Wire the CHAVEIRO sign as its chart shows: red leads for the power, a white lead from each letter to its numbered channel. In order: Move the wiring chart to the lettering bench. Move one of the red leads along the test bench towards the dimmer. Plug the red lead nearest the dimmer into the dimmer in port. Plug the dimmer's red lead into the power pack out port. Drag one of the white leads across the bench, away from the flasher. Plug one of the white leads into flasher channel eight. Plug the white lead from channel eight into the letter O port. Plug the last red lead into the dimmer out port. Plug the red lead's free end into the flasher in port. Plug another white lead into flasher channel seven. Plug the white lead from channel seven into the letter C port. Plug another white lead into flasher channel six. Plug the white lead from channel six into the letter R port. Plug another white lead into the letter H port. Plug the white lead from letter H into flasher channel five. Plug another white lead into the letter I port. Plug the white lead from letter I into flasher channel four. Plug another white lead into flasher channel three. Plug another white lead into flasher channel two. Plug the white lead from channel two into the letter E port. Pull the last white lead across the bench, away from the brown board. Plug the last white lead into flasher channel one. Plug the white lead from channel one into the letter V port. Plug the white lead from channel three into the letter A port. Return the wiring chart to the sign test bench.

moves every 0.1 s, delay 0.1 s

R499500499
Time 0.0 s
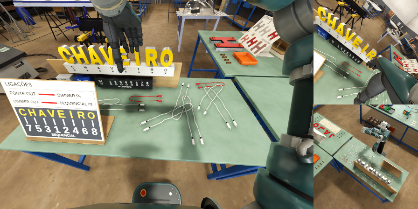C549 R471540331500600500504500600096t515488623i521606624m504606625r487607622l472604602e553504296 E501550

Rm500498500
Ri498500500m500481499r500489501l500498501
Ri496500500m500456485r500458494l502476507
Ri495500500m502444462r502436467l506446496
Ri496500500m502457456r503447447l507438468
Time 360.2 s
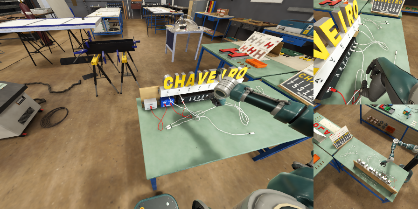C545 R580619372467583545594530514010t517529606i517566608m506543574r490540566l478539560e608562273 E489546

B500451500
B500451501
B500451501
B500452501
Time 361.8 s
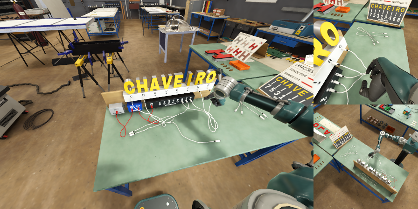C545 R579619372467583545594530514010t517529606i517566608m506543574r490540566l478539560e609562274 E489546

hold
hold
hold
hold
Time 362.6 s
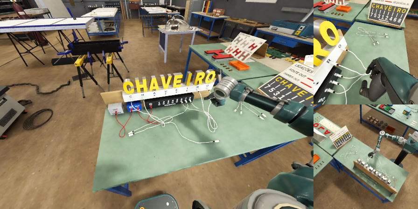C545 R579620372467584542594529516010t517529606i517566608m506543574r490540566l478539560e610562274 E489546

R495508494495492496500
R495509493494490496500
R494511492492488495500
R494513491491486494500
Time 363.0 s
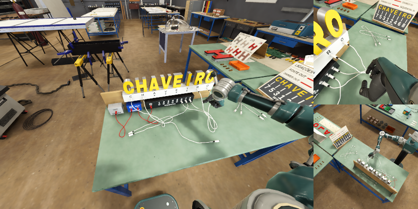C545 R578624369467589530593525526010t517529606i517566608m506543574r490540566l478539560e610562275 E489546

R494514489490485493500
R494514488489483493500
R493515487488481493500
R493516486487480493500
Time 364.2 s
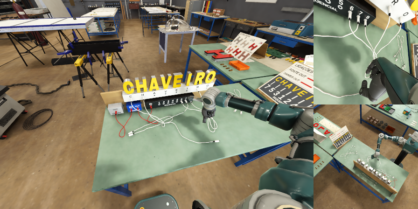C545 R573645347507587452541541581010t517529606i518566608m506543574r490540566l478539560e605564283 E489546

R501512479480468497500
R502511480480467498500
R503509481480466499500e494501508
R504508482480466500500e492499511
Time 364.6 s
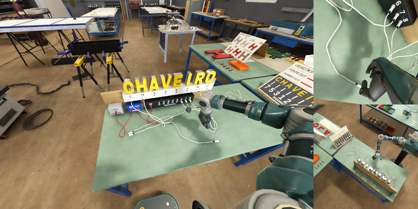C545 R575649338537570438504565576010t517529606i518566608m506543574r490540566l478539560e603566287 E489546

R503507484480466501500
R504506485479467502500
R505506486478467503500
R505505487479467504500e493501508
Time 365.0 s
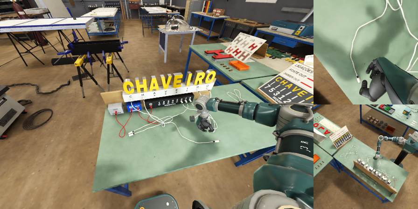C545 R578652332565552445470584545010t517529606i518566608m506543574r490540566l478539560e600566291 E489546

R505504489479468505500e491499511
R505504491479469506500e493500508
R504505492478469507500e493502507
R504504492479470508500e493501507
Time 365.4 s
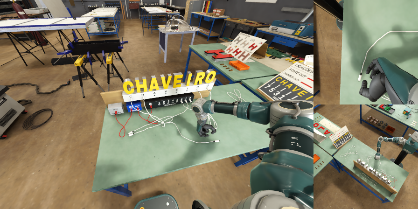C545 R581654329583544465452588497010t517529606i518566608m506543574r490540566l478539560e597567295 E489546

R503504494479472508500e492501508
R503504494480473509500e493501507
R502504495480474509500e493501507
R502504496481476510500e492501508
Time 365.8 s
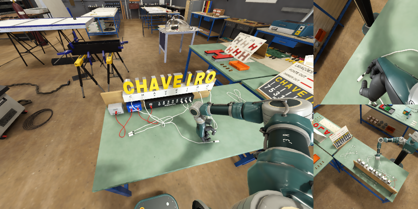C545 R583656327587548487452573451010t517529606i518566608m506543574r490540566l478539560e594567298 E489546

R501505496481477510500e493502506
R500504496482478510500e494502505
R500504496483480509500e494501505
R500504496484482509500e494501505
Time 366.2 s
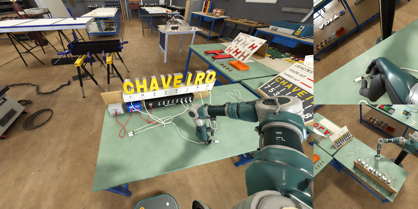C545 R583659326580559500465548419010t517529606i518566608m506543574r490540566l478539560e591568301 E489546

R499504496485484509500e494501505
R499503496485485508500e494501505
R499502497487486508500e494500505
R499503497488488508500
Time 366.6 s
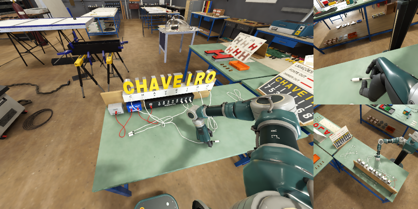C545 R583661325571570504481524405010t517529606i518566608m506543574r490540566l478539560e589568303 E489546

R499503496489490507500
R499502496491491506500e496501504
R499501497493492505500e496499504
R499500498494494504500
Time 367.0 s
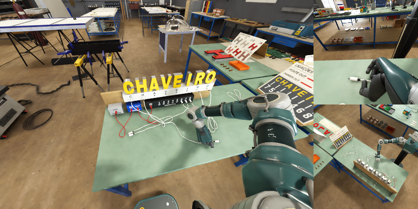C545 R583662324563578502494508400010t517529606i518566608m506543574r490540566l478539560e587567304 E489546

R499500498495495503500
R499501498496496502500
R499500498498498501500
hold
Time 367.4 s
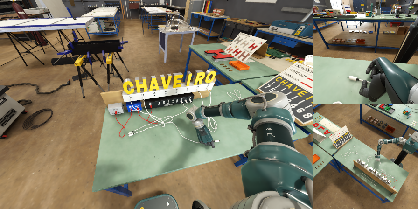C545 R582663324559581501501500400010t517529606i517566608m506543574r490540566l478539560e586568305 E489546

R499499499500500500500
hold
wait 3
R507500499
R515500500500499500500e509505492
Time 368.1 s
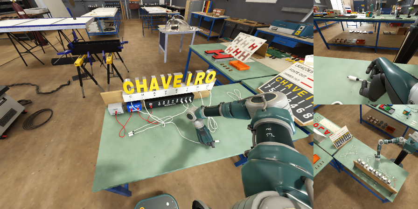C545 R582663324559581501501500400010t517529606i517566608m506543574r490540566l478539560e586568305 E489546

R520501500500498500500e511506490
R519504500500497500500e509507491
R513508500500497500500e504510495
R508512500500497500500e500511498
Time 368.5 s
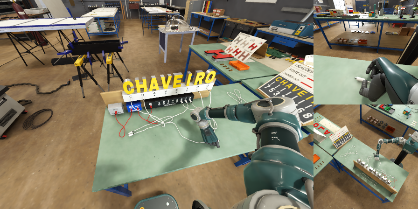C545 R590664324558581502504500400010t517529606i518566608m506543574r490540566l478539560e590570302 E489546

R504513500
R501511499501499500500
R500506498
hold
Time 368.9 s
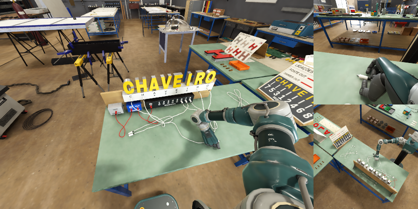C545 R592670324558581504507500400010t517529606i517566608m506543574r490540566l478539560e589573301 E489546

hold
hold
R500501499
R500503499l501500500
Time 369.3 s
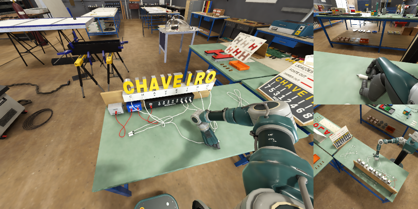C545 R592670325558581504507500400010t517529606i517566608m506543574r490540566l479539560e590573301 E489546

Rr500500501
hold
hold
Rr500501501
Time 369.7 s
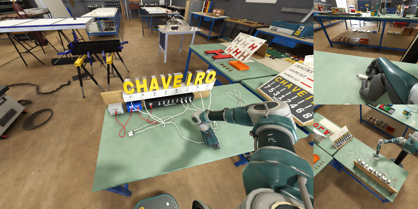C545 R592670325557582503507500400010t517529606i518566608m506543574r490540566l479539560e590574302 E489546

Rt500505500i500495500
Rr500501500
Ri500495500
Ri501495500
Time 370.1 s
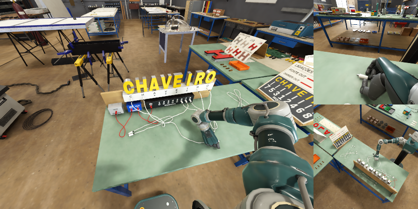C545 R592670325557582503507499400005t517533606i518562608m506543574r490540566l479539560e590574301 E489546

Ri501495500
Rt500501500i501495500
Rt500499500i500499500
Rt500502499i500496498
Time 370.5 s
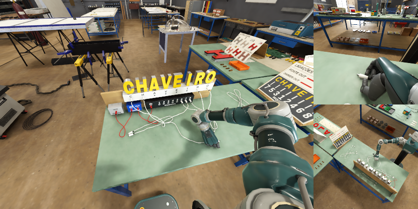C545 R593670325557582503507500400002t517534607i519557609m506543574r490540566l479539560e590574301 E489546

R499502499t501506497i501493496m500500497r500500497l500500498
Rt501508496i501491495
Rt501508496m500500497l500500497
Rm500500497r500500497
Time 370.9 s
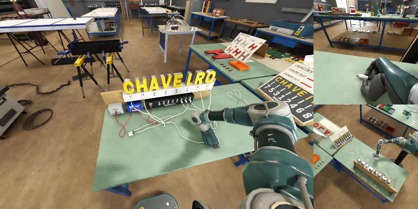C545 R592670325557582503507499400000t517534606i519556608m506543571r490540564l479539558e590574302 E489546

R500500500m500500497l500500497
R500496500m500500497r500500497
R500491499m500500497r500500497l501501498
R499486498t501505498i501494498m500500497l501501498
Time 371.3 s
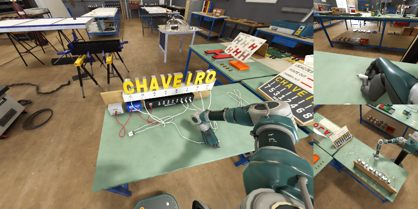C545 R592669325558581504507500400000t517535606i519556608m506543568r490540561l479539555e590573301 E489546

R499480498t501503499i501496499m500500497r500501497l500501498
R498475499i501496498m500501498
R499477499r500501499
R499488499m500501500r500502500
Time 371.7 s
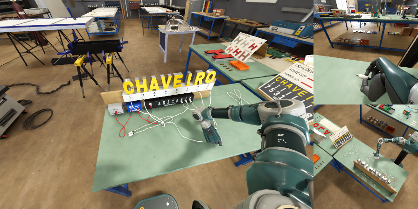C545 R592660325558581504507500400001t518534606i519556608m506544564r490541558l479541553e593569299 E489546

hold
hold
Rm500500501
hold
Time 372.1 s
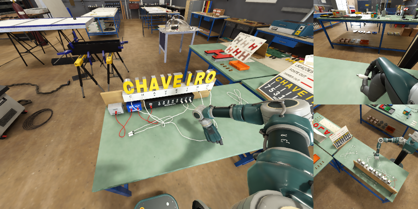C545 R592659325558581504507500400001t518534606i519556608m506544565r490543558l479541553e594568298 E489546

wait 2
R490497502502494498500
R480495505504488497500
R474493507505485497500
R474493508506485497500e489495511
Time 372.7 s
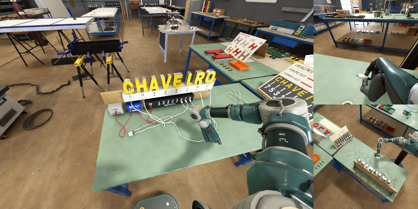C545 R588658326560580511515503401001t518534606i519556608m506544565r490543558l479541553e592568299 E489546

R473493508507484497500
R473492508507484497500
R473492507506484498500
R472493508507483498500
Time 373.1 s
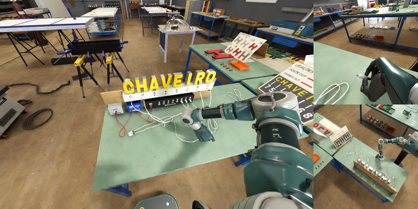C545 R577654331558575533538510408001t518534606i519556608m506544565r490543558l479541553e588566304 E489546

R471493509507483498500
R471492509507484499500
R472492508508484500500
R472492508508483500500
